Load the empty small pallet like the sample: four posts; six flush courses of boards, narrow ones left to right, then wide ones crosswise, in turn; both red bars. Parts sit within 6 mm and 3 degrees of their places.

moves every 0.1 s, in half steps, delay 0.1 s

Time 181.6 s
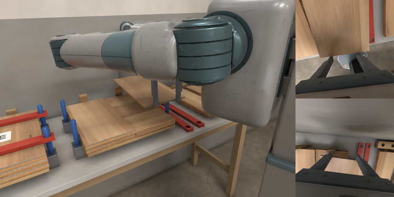C523 R466581527498600504588500548096e554515532 L517582436503600496588499548096e440520402

B502515514
hold
hold
hold
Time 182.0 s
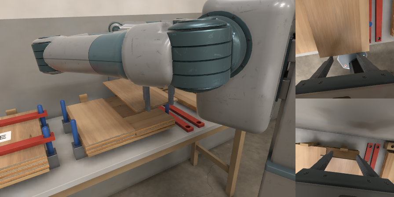C523 R461581522497600504586500550096e547515529 L513582432503600496586500551096e437520396

hold
hold
hold
hold
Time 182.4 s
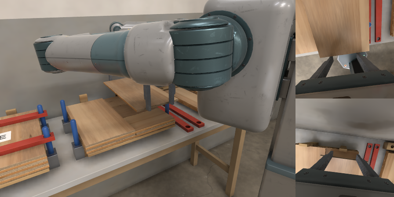C523 R460581522497600504586500550096e547515529 L513582432503600496586500550096e437520396

hold
hold
hold
hold
R499506474 L481500524
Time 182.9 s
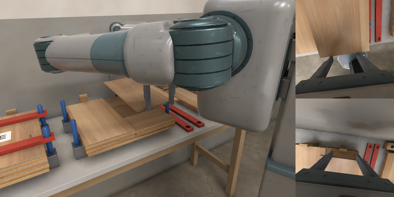C523 R461581522497600504586500550096e547515529 L513582432503600496586500550096e437520396

R491516476492496493500 L476510528509496505500
R490544478 L478538524
R496570479 L483564520
R504588481 L493580516510498506500
